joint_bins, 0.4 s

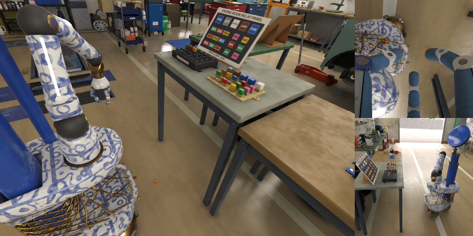R joints -93 11 -35 125 9 47 67, 230 301 676, -1 0 -100, 97 -26 -1, 41, tips 0 -28 147, 24 14 147, -25 14 147. Torso joints 236. Base. Camera 119 -613 1254, 44 63 -63, 85 -53 7

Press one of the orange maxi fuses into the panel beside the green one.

129 128 129 128 127 128 129 73 128 128 128 128 128 128 128 128 128 100 128 128 128
